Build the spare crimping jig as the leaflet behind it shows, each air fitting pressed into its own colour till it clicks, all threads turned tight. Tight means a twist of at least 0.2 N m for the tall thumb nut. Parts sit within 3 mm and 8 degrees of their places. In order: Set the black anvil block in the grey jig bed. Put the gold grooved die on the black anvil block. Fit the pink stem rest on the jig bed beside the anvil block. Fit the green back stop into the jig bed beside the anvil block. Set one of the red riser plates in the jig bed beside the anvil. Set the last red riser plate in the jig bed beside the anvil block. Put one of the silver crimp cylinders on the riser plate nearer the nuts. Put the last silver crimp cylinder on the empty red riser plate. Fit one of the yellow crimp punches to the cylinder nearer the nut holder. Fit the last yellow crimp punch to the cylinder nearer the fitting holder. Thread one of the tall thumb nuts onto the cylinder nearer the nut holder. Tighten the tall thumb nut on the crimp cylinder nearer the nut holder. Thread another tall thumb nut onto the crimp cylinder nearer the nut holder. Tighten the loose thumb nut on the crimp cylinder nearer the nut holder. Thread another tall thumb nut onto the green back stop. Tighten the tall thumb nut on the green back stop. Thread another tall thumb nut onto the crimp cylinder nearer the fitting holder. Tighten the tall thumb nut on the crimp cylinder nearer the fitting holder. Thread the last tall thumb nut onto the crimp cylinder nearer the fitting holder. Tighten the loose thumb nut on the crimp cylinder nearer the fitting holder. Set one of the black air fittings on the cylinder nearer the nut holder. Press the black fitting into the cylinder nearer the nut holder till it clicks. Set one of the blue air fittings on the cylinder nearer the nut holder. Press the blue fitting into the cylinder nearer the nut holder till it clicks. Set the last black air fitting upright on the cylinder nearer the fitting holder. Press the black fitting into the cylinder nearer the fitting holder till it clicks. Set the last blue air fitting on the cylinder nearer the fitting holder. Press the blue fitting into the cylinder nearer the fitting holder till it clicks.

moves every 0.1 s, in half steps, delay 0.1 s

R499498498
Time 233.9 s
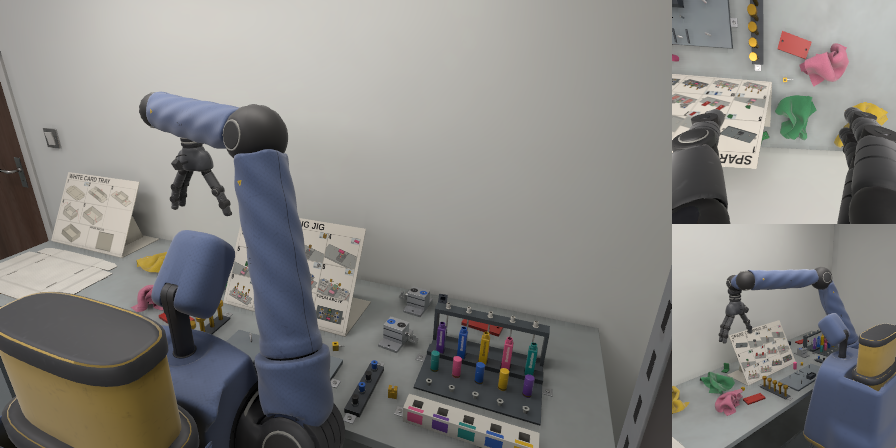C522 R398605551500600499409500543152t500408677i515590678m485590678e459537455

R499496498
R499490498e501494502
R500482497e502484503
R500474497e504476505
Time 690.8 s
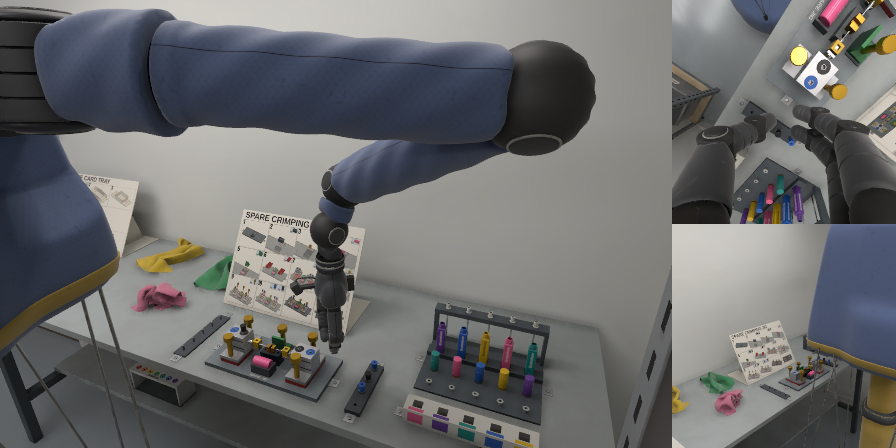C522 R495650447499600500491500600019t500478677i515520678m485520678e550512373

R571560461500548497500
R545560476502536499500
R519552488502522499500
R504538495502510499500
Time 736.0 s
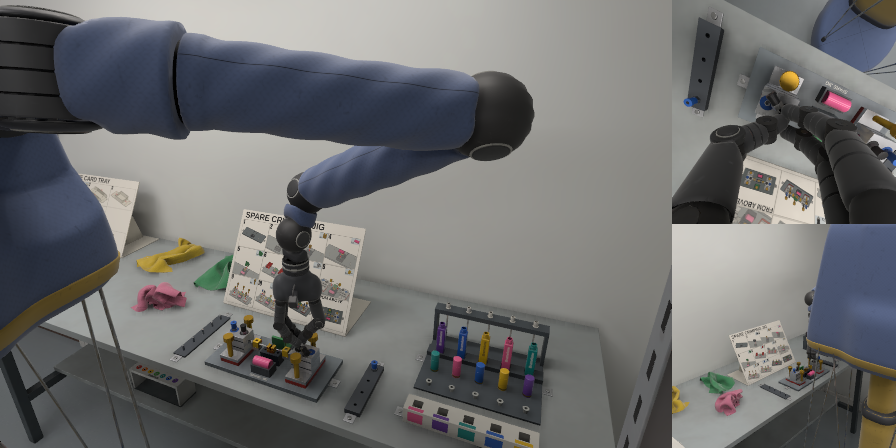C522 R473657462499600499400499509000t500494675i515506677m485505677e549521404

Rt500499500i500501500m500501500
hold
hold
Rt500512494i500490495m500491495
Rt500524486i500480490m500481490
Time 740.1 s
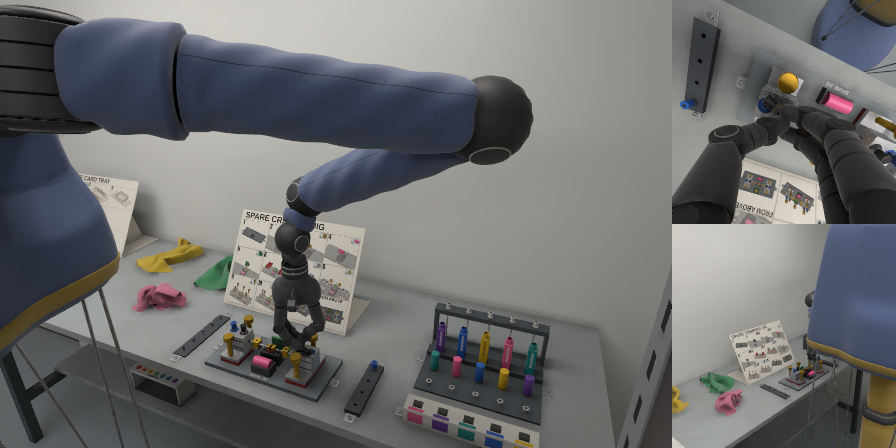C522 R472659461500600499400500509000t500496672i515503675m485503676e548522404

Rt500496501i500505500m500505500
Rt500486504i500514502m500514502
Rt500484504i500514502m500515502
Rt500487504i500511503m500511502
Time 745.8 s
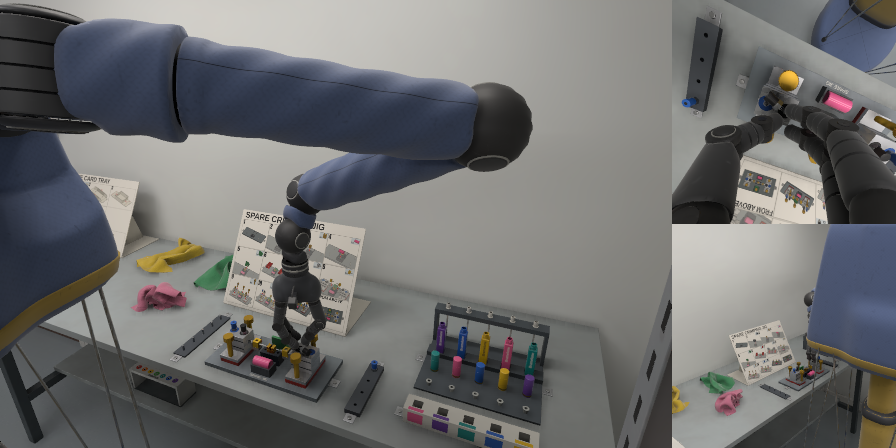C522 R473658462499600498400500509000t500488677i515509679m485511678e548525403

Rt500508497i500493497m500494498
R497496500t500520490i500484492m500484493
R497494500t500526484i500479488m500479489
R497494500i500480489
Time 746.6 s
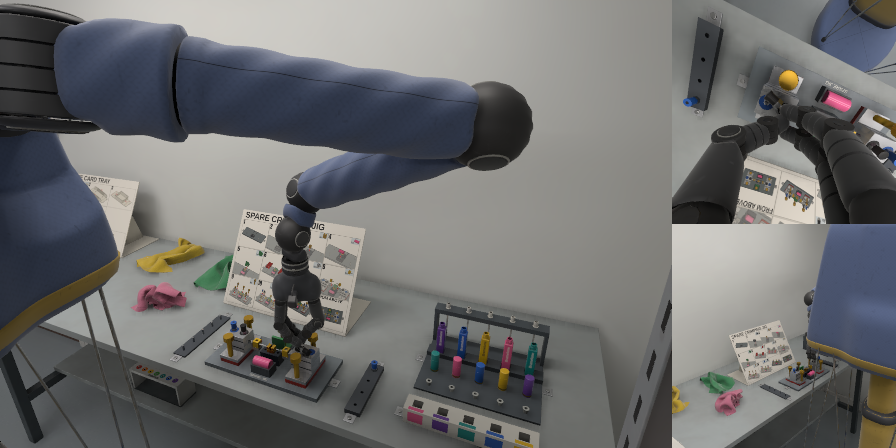C522 R472658462499600498400500509000t500495674i515504677m485504676e548524403

Rt500497501i500502501m500503501
hold
hold
Rt500499500
R499496496
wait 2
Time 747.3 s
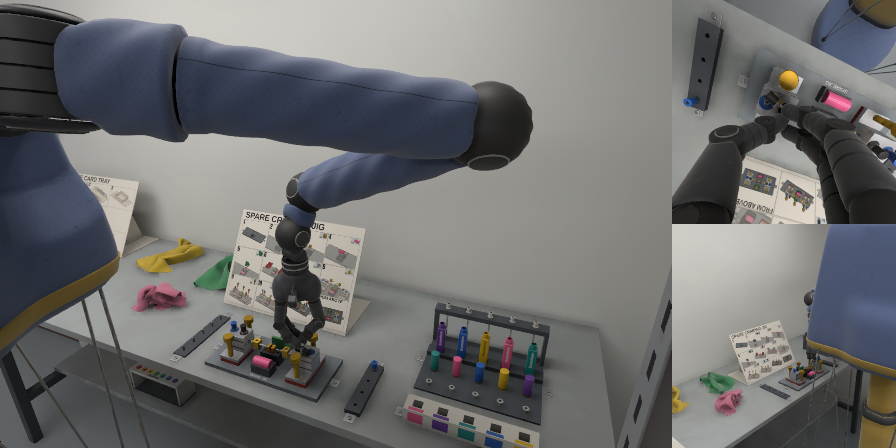C522 R473658462499600498400500509000t500492675i515506678m485507677e548524403

hold
R497490500t500501500m500499500
R497484500i500499500
R500486497503500500500
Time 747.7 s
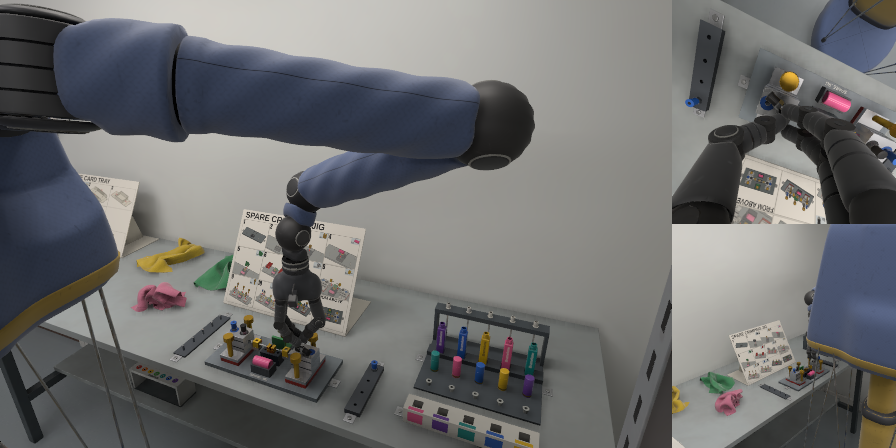C522 R473656462499600498400500509000t500492675i515506678m485507677e548524402

R502492493
R501494492t500501500
Ri500499499
hold
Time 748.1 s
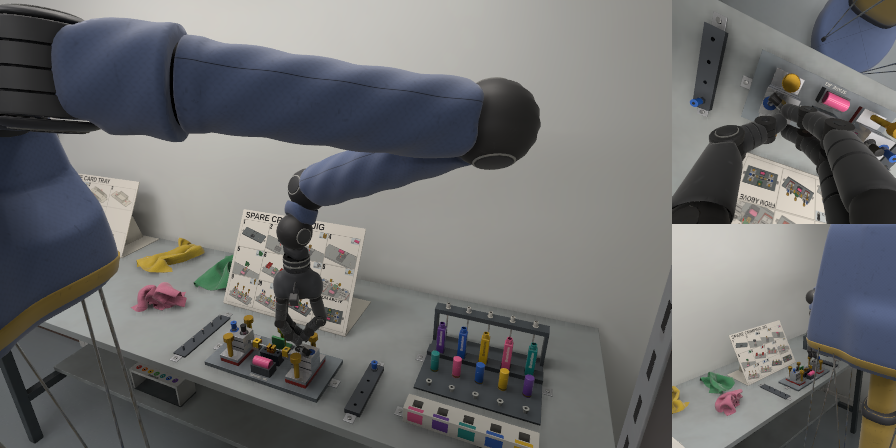C522 R473655461499600500400499509000t500492675i515506678m485506677e549523399

hold
R497498500t500501500
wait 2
Rt500499500i500499500m500500499
Rt500495500i500505500m500504500
Rt500490501i500510501m500509501
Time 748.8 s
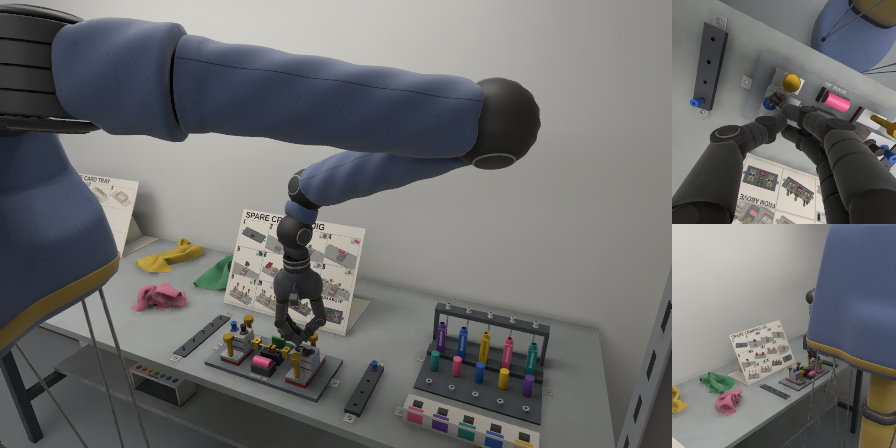C522 R474655461499600499400499509000t500493676i515506677m485507677e549523399

Rt500489501i500511500m500510501
hold
Rm500504500
hold
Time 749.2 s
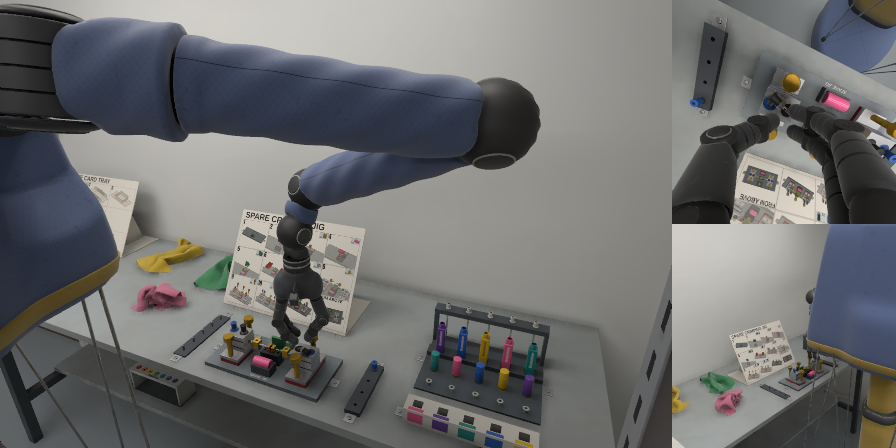C522 R473655461499600499400499509011t500482676i515515678m485516678e549523399

hold
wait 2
R499480498500510500500t500492500i500509500m500508500
R499462496500524500500
R505450486501546502500
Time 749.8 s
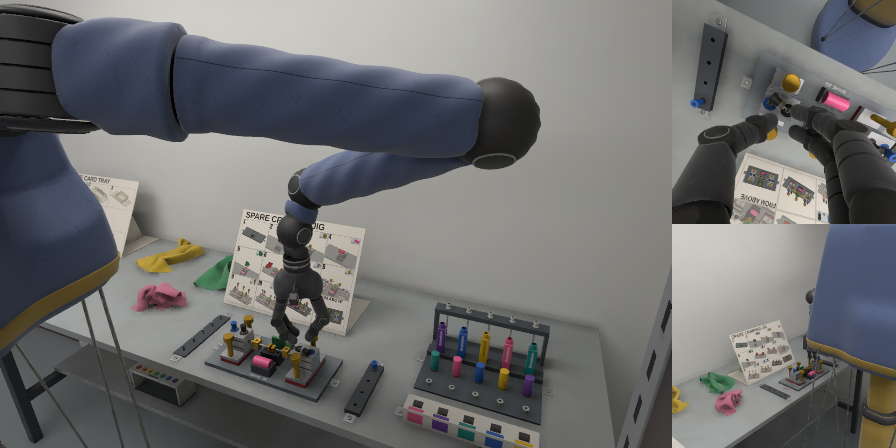C522 R474654461499600499401499512016t500480676i515518678m485518678e549522399

R510454477502566503500e507474434
R512490473504574505500e503486432
R510528477502570503500m500501500
R505542486501552502500
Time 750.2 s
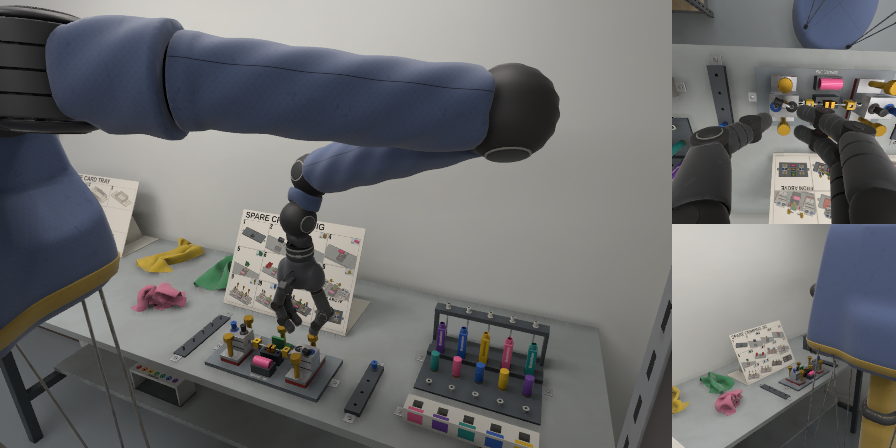C522 R476647457497600502414497551030t500473676i515526678m485525678e550518389

R502534496501532502500
R499518498501516502500
hold
hold
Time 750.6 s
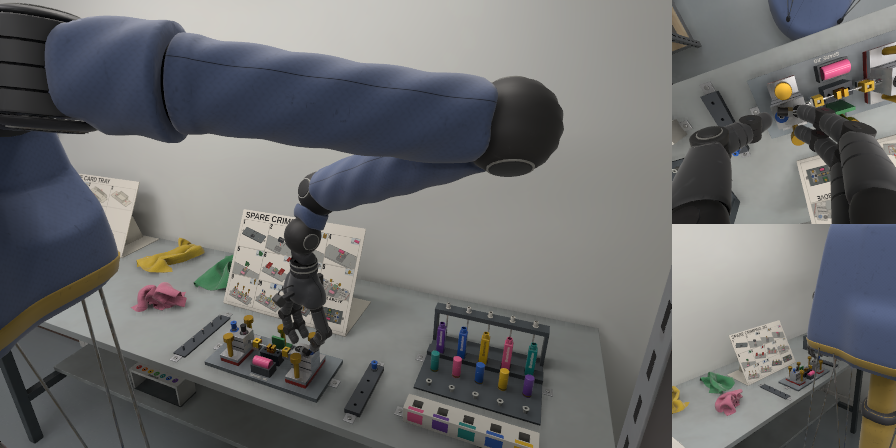C522 R477655456497600503431496573030t500473676i515526678m485526678e550522386

hold
hold
hold
hold
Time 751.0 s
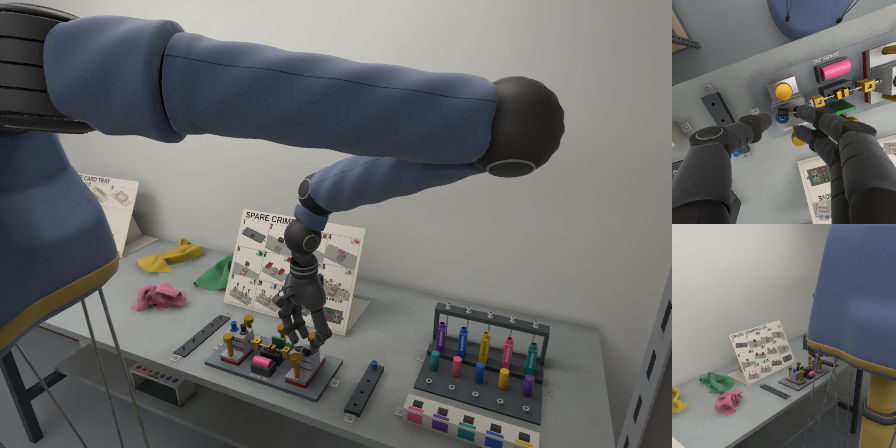C522 R477654455497600503432495573030t500473676i515526678m485526678e550521385

R497508500500496500500
R497516500500494500500
R497516500
R496510501
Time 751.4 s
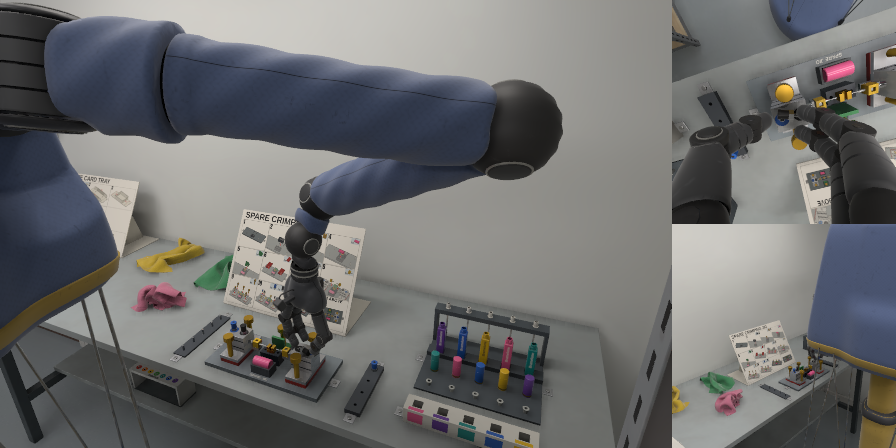C522 R477657456496600503430495571030t500473676i515526678m485526678e550522386

R497510500
R497508500
R496504498
hold
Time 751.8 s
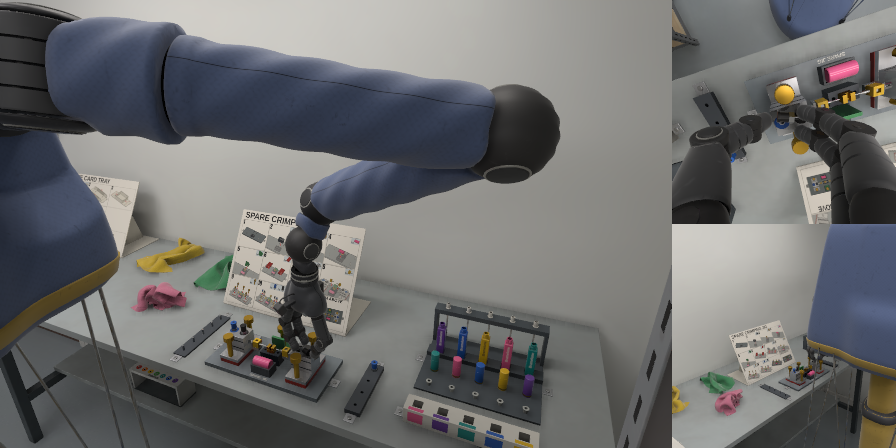C522 R477659456496600503430495571030t500473676i515526678m485526678e549524387

R497498500
hold
Rt500504500i500497500m500496500
Rt500505500i500496500m500495500
Rm500495500
Rt500505500i500496500m500495500
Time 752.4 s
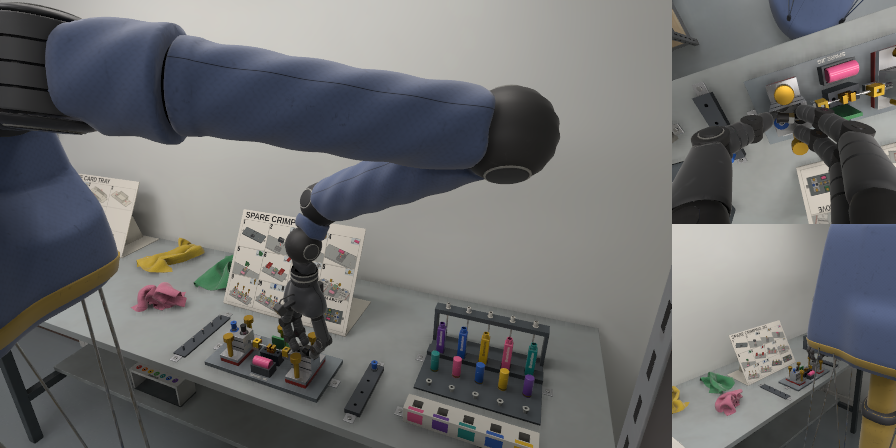C522 R477660456496600503430495571025t500476676i515524678m485523678e549524387

Rt500504500i500496500m500495500
Ri500496500
Rt500501500i500500501m500499500
Rt500502499i500499499m500499499
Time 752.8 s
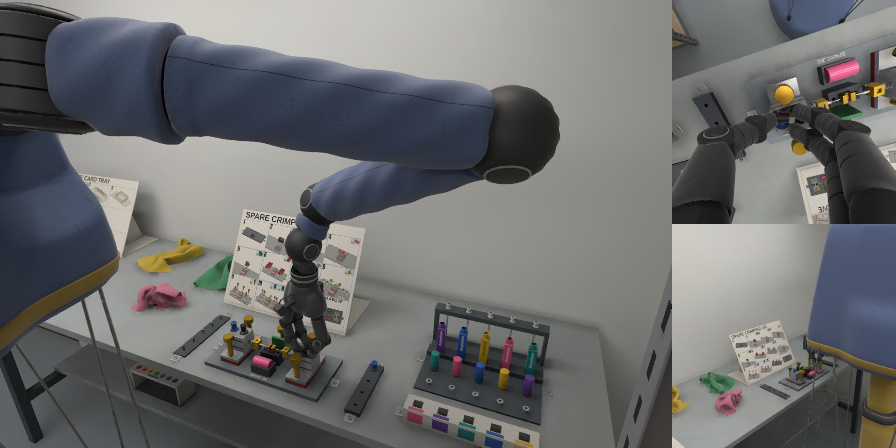C522 R477660456496600503430495571016t500480677i515520678m485518678e549524387

Ri500499499
Rt500503499i500497499m500498499
hold
hold
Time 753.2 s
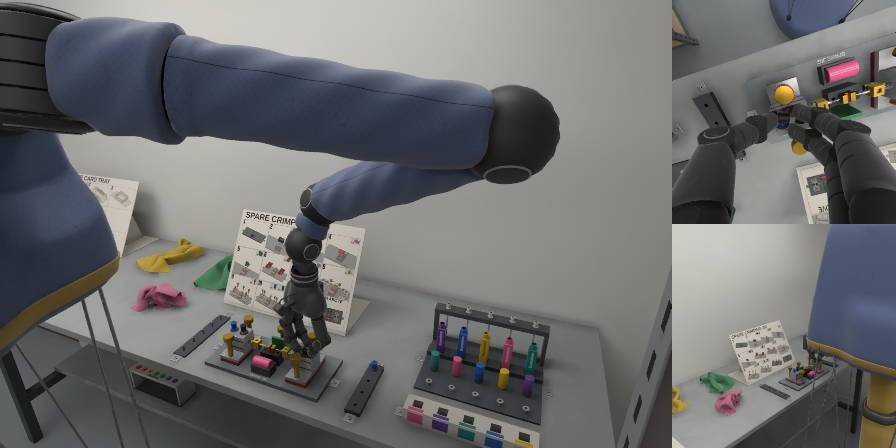C522 R477660456496600503430495571015t500481676i515520678m485516677e549524387

R500498500499490498500
R501498502499480498500
R502498503500476500500
R502496503500474500500
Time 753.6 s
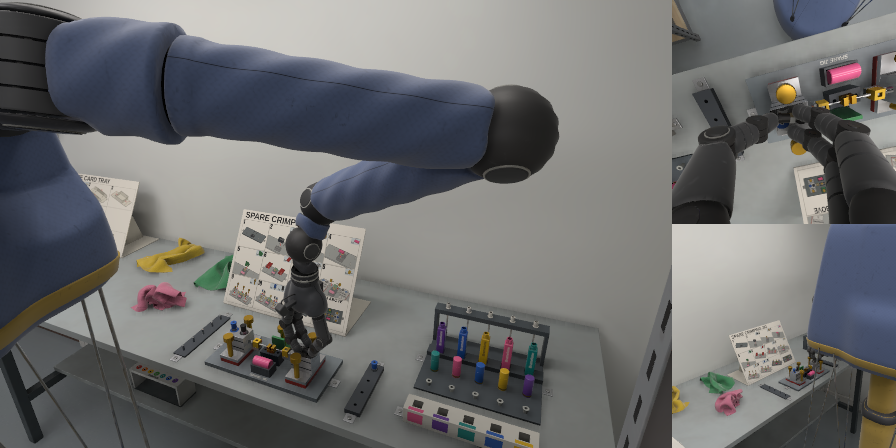C522 R477660456497600502425496566014t500482676i515520678m485516677e549524387

R504496502500474500500e500492497
R501498502500474500500
R501498502500478500500
R501496502500484500500
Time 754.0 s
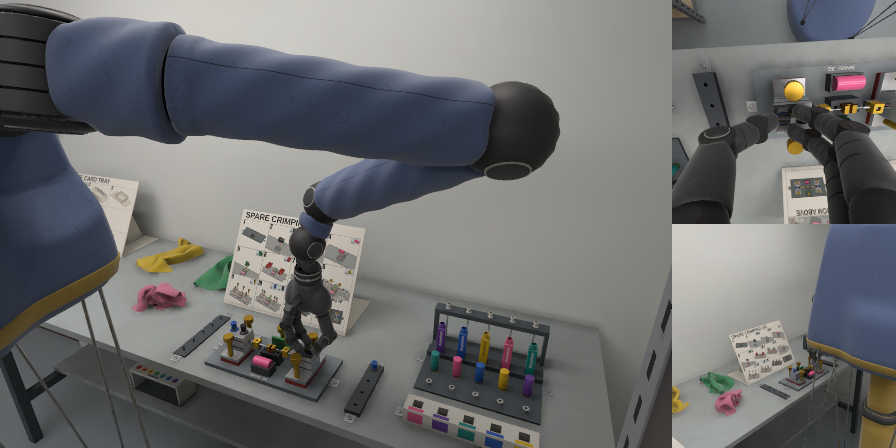C522 R478660457496600502414495551013t500482676i515520678m485516677e549523387

R501496502500488500500
hold
hold
hold
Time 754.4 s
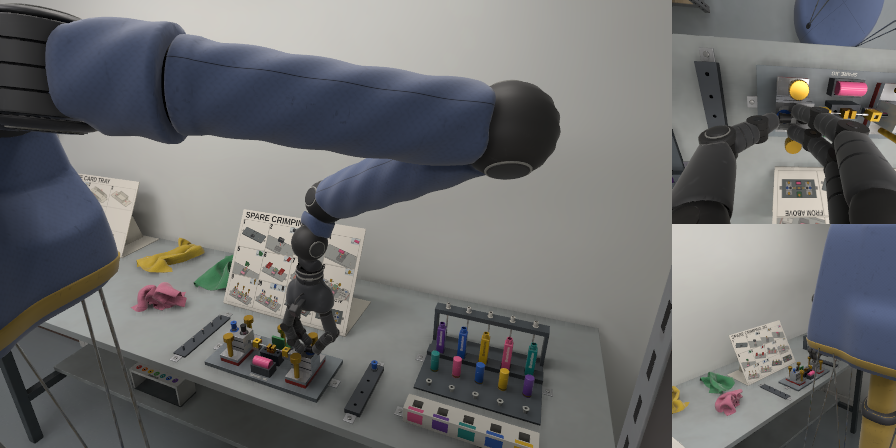C522 R479659457495600501410495543013t500482676i515519678m485516677e550523387

hold
R499498498i500499500
R500498497
R500498497
Rt500501500
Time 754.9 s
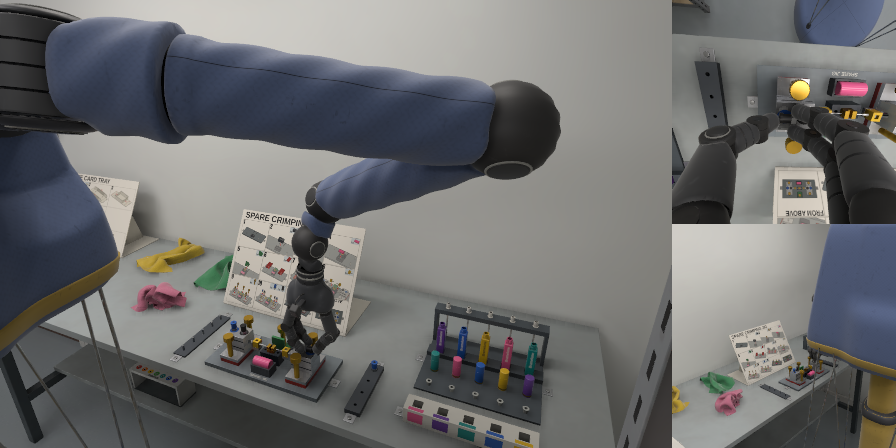C522 R479659457495600501410495543012t500482676i515519678m485516677e550523387

hold
Rt500501500
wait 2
Rt500499500i500501500m500501501
Rt500495500i500503500m500505501
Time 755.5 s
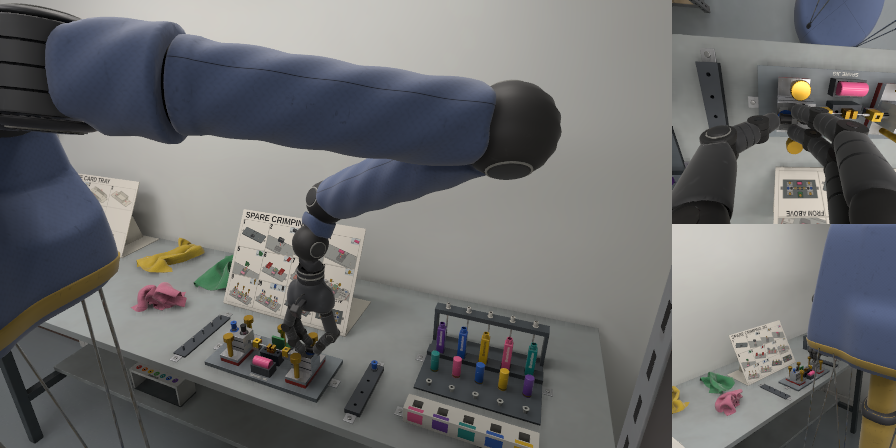C522 R479660457495600501410495543011t500483676i515519678m485516677e550523387

Rt500492501i500505500m500507501
Rm500507500
hold
Rm500502500
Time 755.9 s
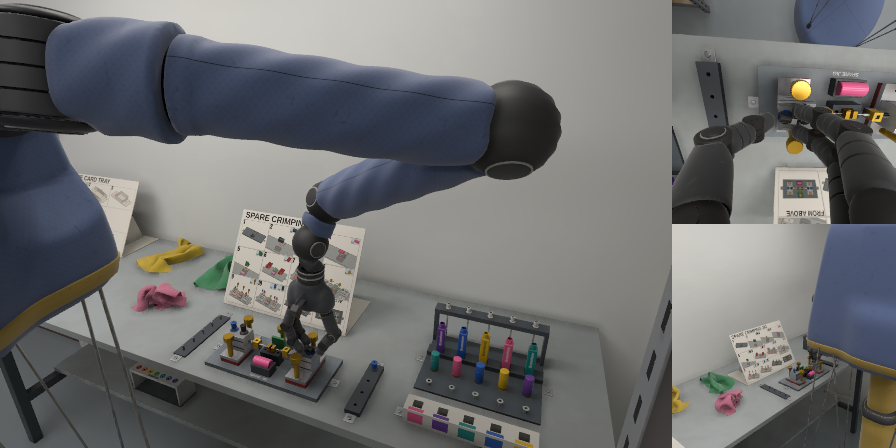C522 R479660457495600501410495543024t500476677i515523678m485522678e550523387

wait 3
R497496500
hold
R497494500
R499488498499498498500
R499480498
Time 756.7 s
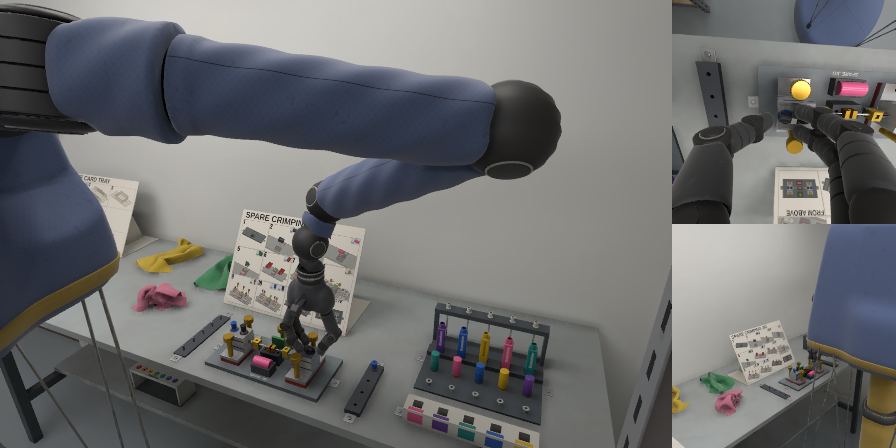C522 R479659457495600501410495543025t500475677i515523678m485523678e550522387

R496474498
R496472498
R497480500
hold
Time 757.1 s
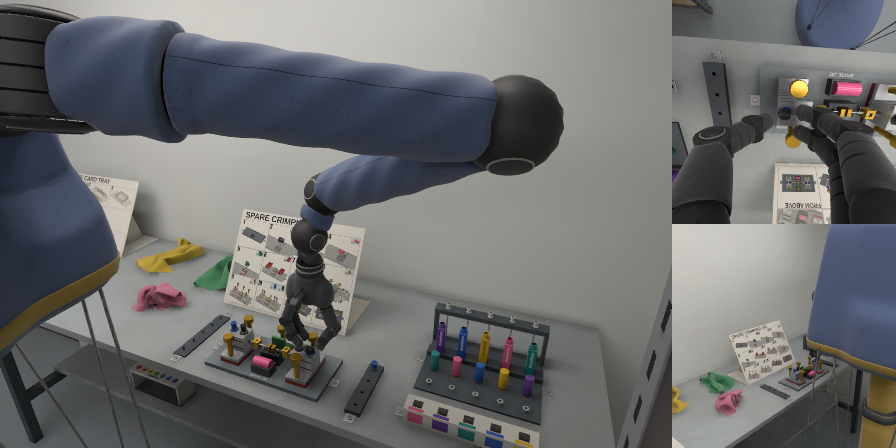C522 R479655456496600501409496542026t500475677i515523678m485523678e550521386

hold
hold
R497482502510490500500t500505500i500496500m500495500
R497468502518478501500
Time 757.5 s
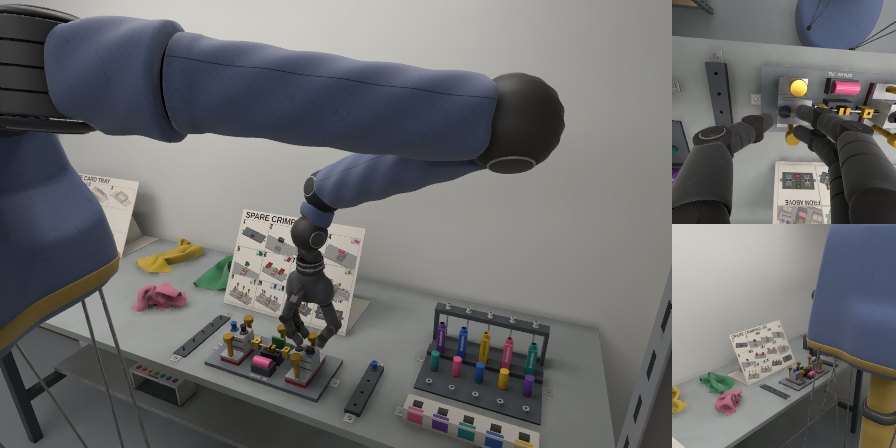C522 R479654457496600501409496542026t500475677i515523678m485523678e550521386

R497472502528466504500i500496500
R496484505535458509500t500504498m500498499
R498492507540452512500t500501500m500499500
R502496509539450515500i500499500
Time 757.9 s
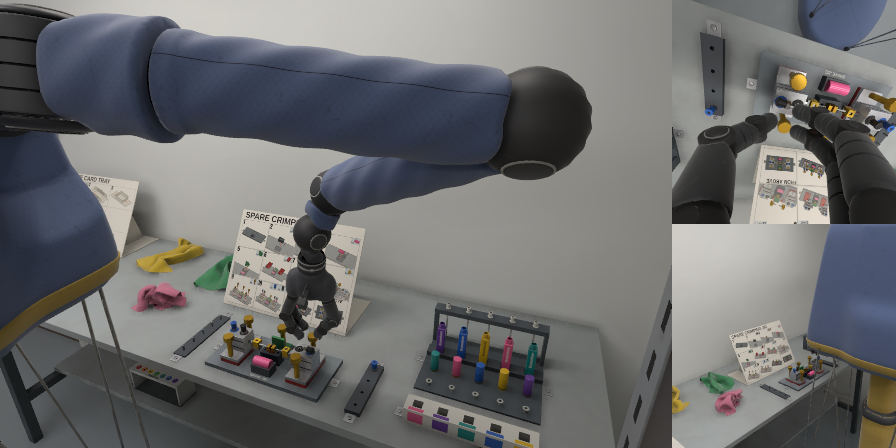C522 R479650458490598517403487520016t500480677i515520678m485519678e549518368

R503498510540448519500t500499501
R503498513542446525500
R504500512546442533500
R505500504545446539500
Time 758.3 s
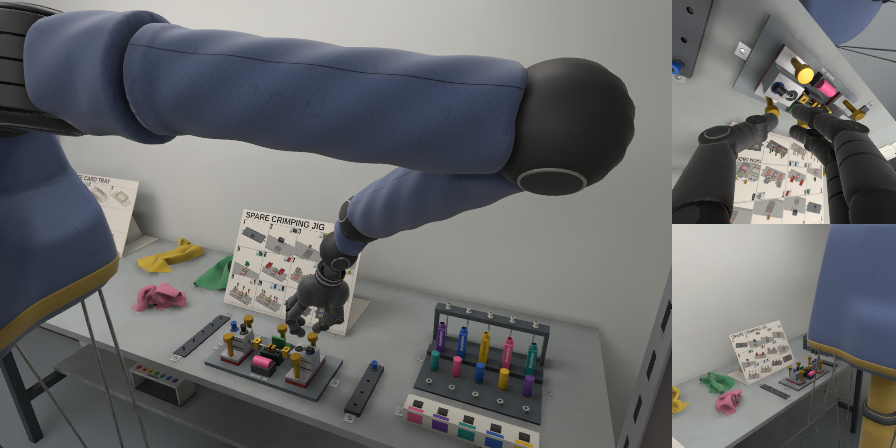C522 R478649461467588535406474478015t500481677i515519678m485518678e545515348

R510498490543454543500
R510498477540462545500e504510515
R511498469535468546500
R509506473529476538500
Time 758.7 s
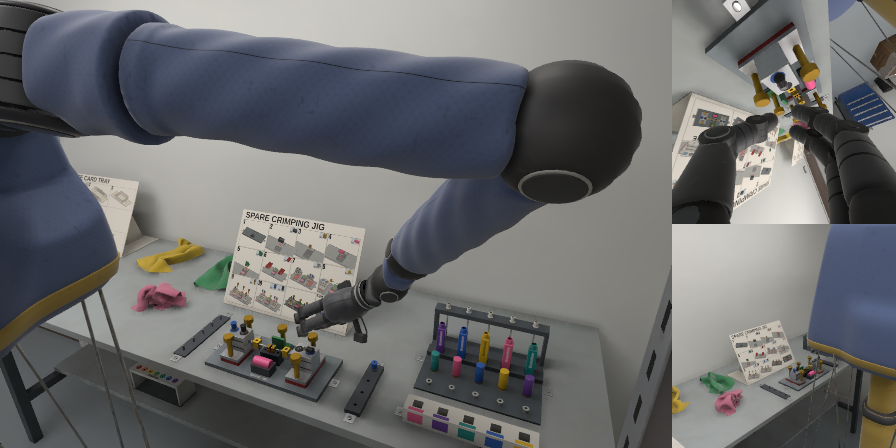C522 R480649460432561541430462440015t500481677i515519678m485518678e544516346

R504526479517486525500
R498528491507494512500
R498514497
hold
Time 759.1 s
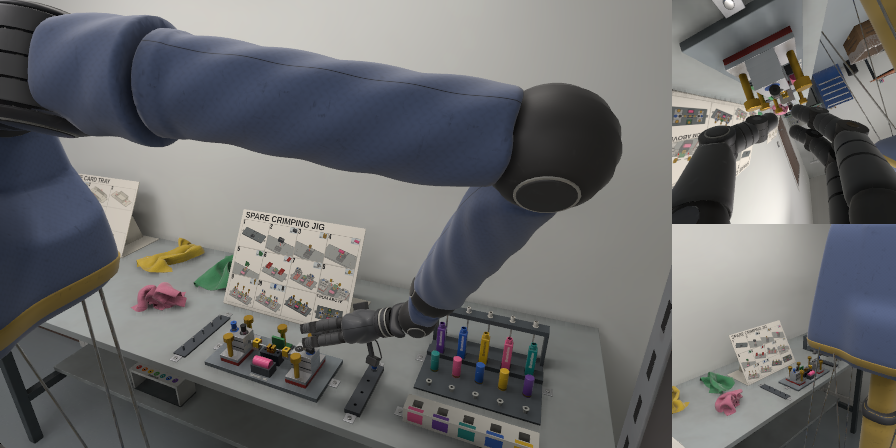C522 R481652456417541539445459427015t500481677i515519678m485518678e546521353

hold
hold
R497498500
hold
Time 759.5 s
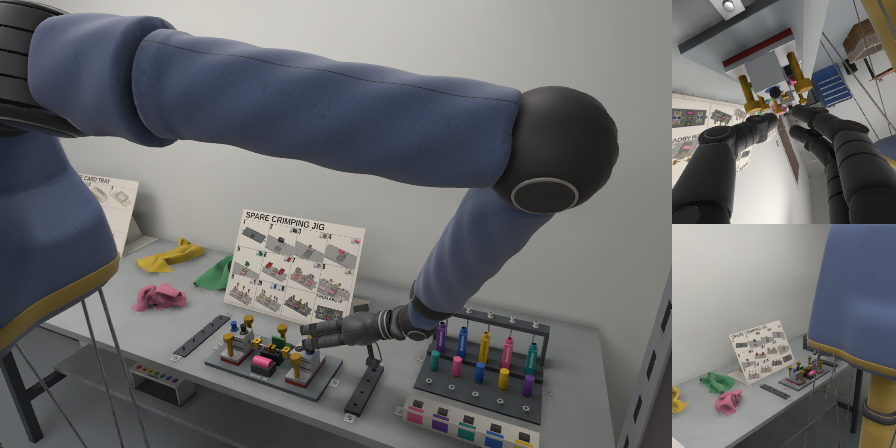C522 R481652456417540539446459427015t500481677i515519678m485518678e546521353

hold
hold
R496500498500510500500
R496506498500518500500
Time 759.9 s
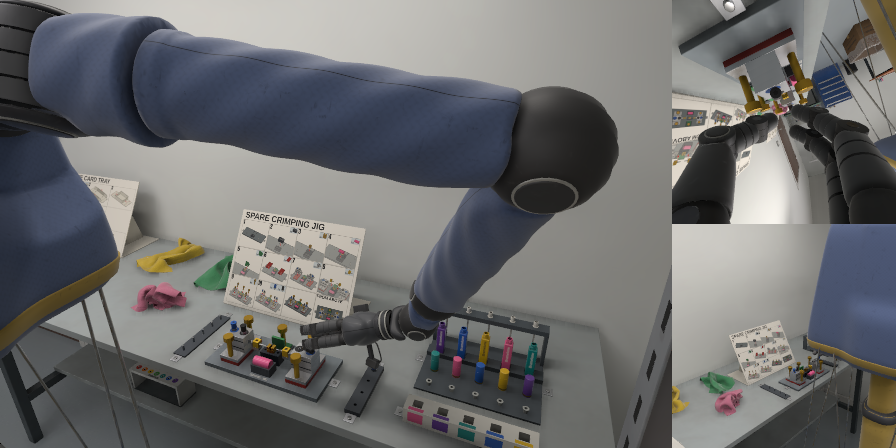C522 R481652456417540540445459427015t500481677i515519678m485518678e546521354

R496516495500518500500
R498524497500512500500
R496526498
R497520500
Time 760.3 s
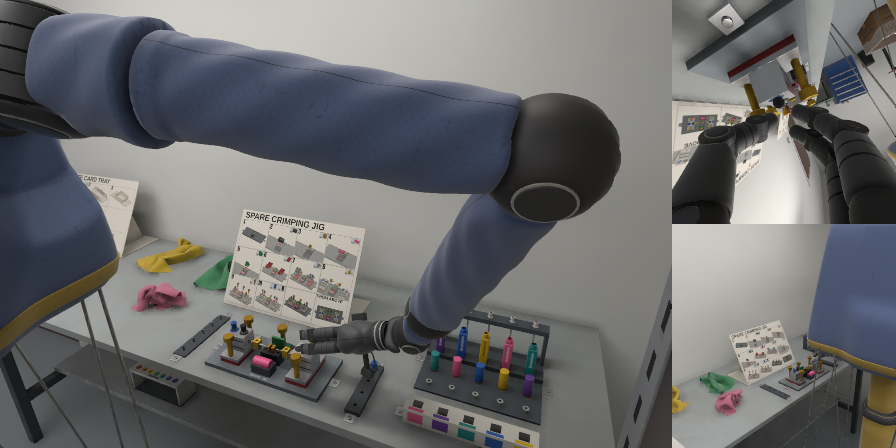C522 R481656456422540548438458433015t500481677i515519678m485518678e545522351

R497510500500502500500
hold
hold
R496498498500500500500
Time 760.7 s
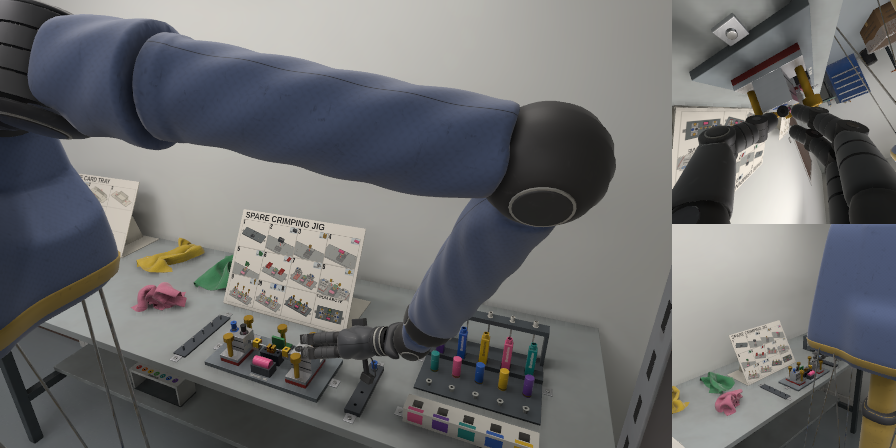C522 R481659456422540549437458434015t500481677i515519678m485518678e545524352

R497498500t500504500i500497500m500496500
Rt500505500i500496500m500495500
Rt500505500i500496500
Rt500505500i500496500m500495500
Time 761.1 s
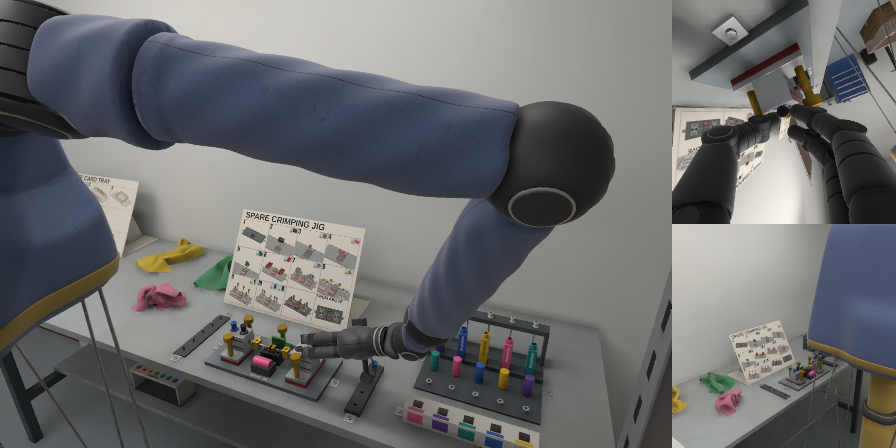C522 R481659456422540548438458434009t500484677i515516678m485515678e545524353

Rt500505500i500496500m500495500
Rt500501500i500501500m500495500
Ri500501500m500495500
Rt500503499i500497499m500499500
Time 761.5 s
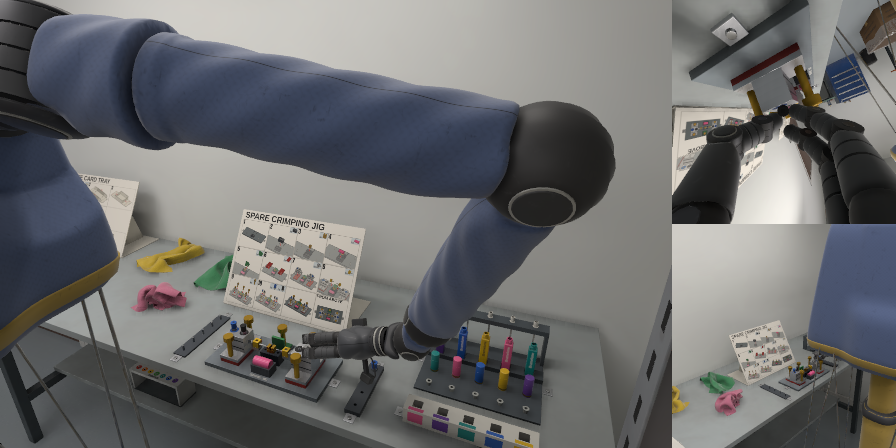C522 R481659456422540548438458434003t500487677i515516679m485510678e545524352

Rt500507497i500494498m500498498
Rt500510496i500492497m500497497
Rt500508497m500497498
Rt500506498i500491497
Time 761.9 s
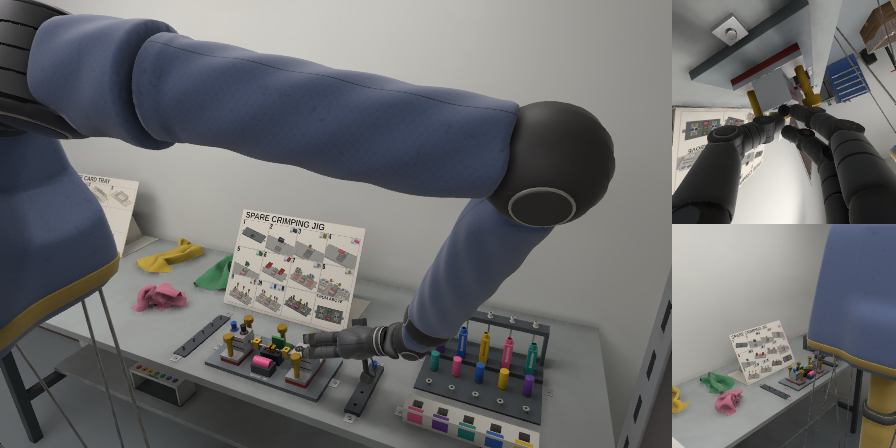C522 R481659456422540548438458434000t500491676i515515678m485506676e545524353

hold
hold
hold
hold
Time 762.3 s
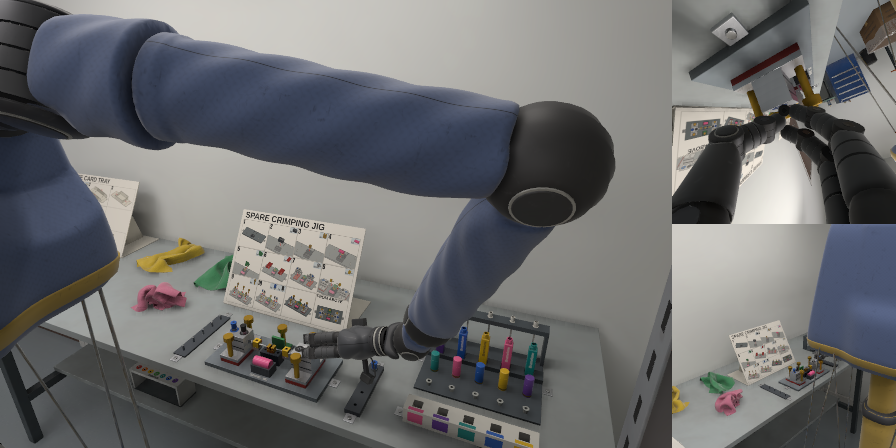C522 R481659456422540548438458434000t500491676i515515678m485506676e545524353

hold
hold
hold
hold
